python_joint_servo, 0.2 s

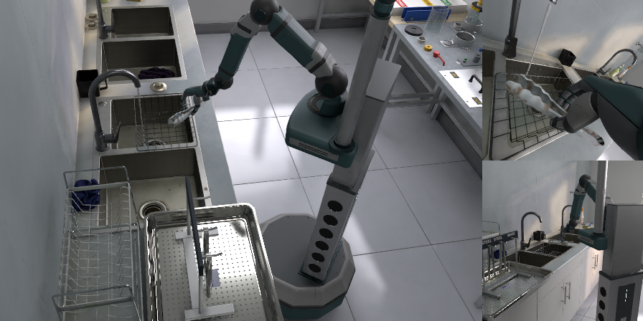R joints -5 47 116 -28 17, 610 71 121, 13 19 -97, 98 -15 10, 26, tips 15 25 125, 24 68 125, 6 65 126. Torso joints 772. Base. Camera -214 1374 1376, 28 -65 -71, -89 -45 7
arm.servo_j([-0.084, 0.825, 2.030, -0.487, 0.297])
arm.gripper.move(0.026)
arm.move_thumb(0.015, 0.025, 0.125)
arm.move_index(0.024, 0.068, 0.125)
arm.move_middle(0.006, 0.065, 0.126)
torso.move(0.772)
base.move(0.000, 0.000, 0.000)

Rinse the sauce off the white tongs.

arm.servo_j([-0.180, 0.878, 1.946, -0.525, 0.246])
arm.gripper.move(0.011)
arm.move_thumb(0.015, 0.028, 0.125)
arm.move_middle(0.006, 0.062, 0.125)
